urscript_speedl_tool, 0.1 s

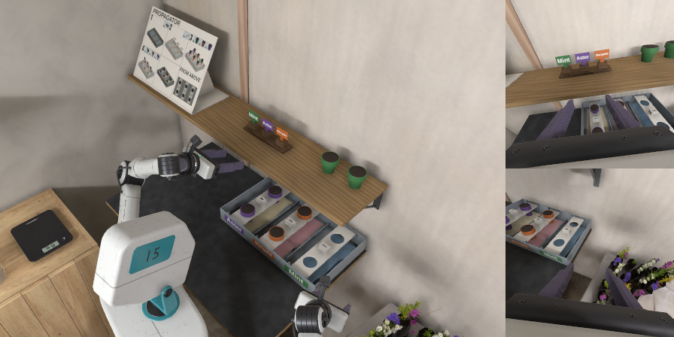R 224 1095 657, 38 71 60, 85 0 -53, 77. L -76 914 1076, 66 44 61, 68 -1 -73, 76. Base. Camera 2153, 0 66 75, 100 1 0

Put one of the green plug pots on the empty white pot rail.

speedl(in_tool([0.000, 0.000, 0.000, 0.00, 0.00, 0.00]), a=5) # right
rq_move(102) # right
speedl(in_tool([0.052, -0.027, -0.021, 0.00, 0.00, 0.00]), a=5) # left
rq_move(103) # left
set_base([0.000, 0.000, 0.00])
